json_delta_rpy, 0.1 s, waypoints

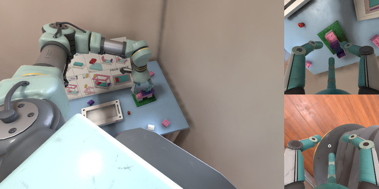R -90 -239 425, -54 12 -83, 22 97 -1, 60, tips 0 -38 147, 33 19 147, -33 19 147. L 464 298 889, 0 1 -100, 60 80 0, 50, tips 0 33 146, 28 -17 147, -28 -16 147. Base. Head 34 54. Camera 96 36 1458, 48 33 -81, 56 -83 -1

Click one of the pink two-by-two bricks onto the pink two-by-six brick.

{"right": {"position": {"x": -4.0, "y": 1.3, "z": 0.3}, "rotation": {"roll": 0.0, "pitch": 0.2, "yaw": 0.1}, "thumb": {"thumb_x": 0.0, "thumb_y": -1.4, "thumb_z": -0.2}, "index": {"index_x": 0.1, "index_y": -0.4, "index_z": 0.1}, "middle": {"middle_x": -0.1, "middle_y": -0.4, "middle_z": 0.1}}, "left": {"position": {"x": -5.8, "y": 4.0, "z": 2.5}, "rotation": {"roll": -0.1, "pitch": -0.4, "yaw": 0.1}, "thumb": {"thumb_x": 0.0, "thumb_y": 0.1, "thumb_z": 0.0}, "index": {"index_x": -0.6, "index_y": 0.2, "index_z": 0.1}, "middle": {"middle_x": 0.4, "middle_y": 0.2, "middle_z": -0.3}}, "base": {"forward": -38.8, "left": 18.0, "turn_left": 0.1}, "head": {"pan": -0.2, "tilt": 0.0}}
